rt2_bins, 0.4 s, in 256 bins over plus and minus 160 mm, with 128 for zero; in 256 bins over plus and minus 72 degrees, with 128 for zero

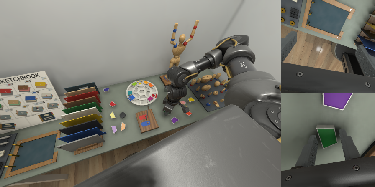R 328 -322 27, 0 0 -100, -52 86 0, 41. L 456 440 310, 0 0 -100, 0 -100 0, 110. Base. Head -25 53. Camera 117 -31 635, 54 -25 -80, -42 -91 0

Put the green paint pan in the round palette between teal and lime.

0 128 128 125 128 128 128 195 128 128 128 128 128 128 0 128 128 128 128 128
